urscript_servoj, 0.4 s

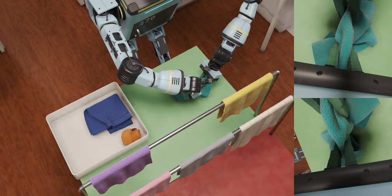R joints 109 13 -111 76 121 -68 -35, 462 -10 849, -37 24 -90, 93 1 -38, 10. L joints 122 27 -134 103 118 -21 -42, 461 59 840, 1 -54 -84, -100 0 -1, 17. Torso joints 443. Base. Camera 1150 -612 2372, -44 22 -87, 51 86 -4
servoj([1.9093, 0.2282, -1.9432, 1.3258, 2.1062, -1.1827, -0.6183]) # right
rq_move(233) # right
servoj([2.1355, 0.4791, -2.3311, 1.7945, 2.0655, -0.3673, -0.7302]) # left
rq_move(216) # left
set_torso([0.443])
set_base([0.000, 0.000, 0.0000])

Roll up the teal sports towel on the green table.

servoj([1.9095, 0.2308, -1.9432, 1.3281, 2.1053, -1.1832, -0.6184]) # right
rq_move(140) # right
servoj([2.1344, 0.4824, -2.3298, 1.7960, 2.0661, -0.3684, -0.7329]) # left
rq_move(225) # left
set_base([0.000, 0.000, -0.0001])
